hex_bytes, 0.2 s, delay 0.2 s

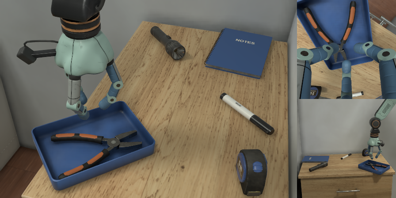R -99 418 515, 0 100 2, 30 -2 95, 31, tips 0 -24 146, 20 11 146, -20 12 146. Camera 516, 1 62 79, 100 -2 0

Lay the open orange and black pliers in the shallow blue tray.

831713736800800800C88800800800800800800800800800
